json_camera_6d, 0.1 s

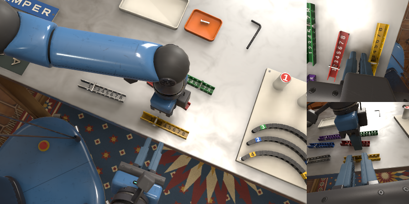R 0 100 689, 31 -67 68, 94 33 -10, 17. L 40 13 797, 4 37 93, -46 83 -31, 10. Camera 792, 3 -34 -94
{"right": {"position": [0.000, 0.100, 0.689], "rotation": [0.154, -0.666, -0.729, 0.938, 0.330, -0.103], "gripper": 0.017}, "left": {"position": [0.040, 0.013, 0.797], "rotation": [0.888, 0.412, -0.202, -0.457, 0.834, -0.309], "gripper": 0.010}}

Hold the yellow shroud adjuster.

{"right": {"position": [0.012, 0.105, 0.686], "rotation": [0.137, -0.675, -0.725, 0.949, 0.300, -0.101], "gripper": 0.017}, "left": {"position": [0.033, 0.022, 0.793], "rotation": [0.889, 0.423, -0.175, -0.457, 0.833, -0.310], "gripper": 0.010}}
